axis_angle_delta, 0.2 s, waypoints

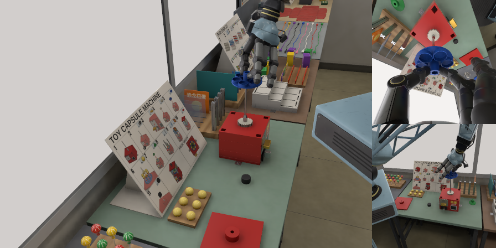R 617 157 328, -6 42 -91, -100 -6 3, 17, tips 0 -20 174, 30 95 176, 0 21 177, -30 103 173. Camera -343 672 785, 82 -24 -52, -32 -94 -7

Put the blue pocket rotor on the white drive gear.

position: 0.1 0.0 -0.8; rotation: -0.02 0.11 0.99 5.4; gripper: 0.2; thumb: 0.0 2.3 -1.1; index: 0.0 0.0 0.0; middle: 0.0 -3.6 -1.9; ring: 0.0 0.5 -0.4
